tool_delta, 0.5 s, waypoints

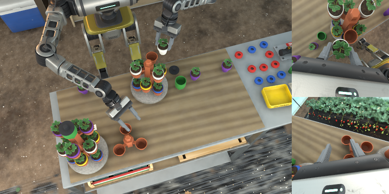R -92 1163 437, 57 66 -49, -66 0 -75, 60. L 52 1052 782, -16 94 -29, -87 1 49, 53. Base. Camera 1325, -2 90 44, 100 3 0

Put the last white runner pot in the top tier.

R474551537495508504500 L543538510500501500496 B500500500
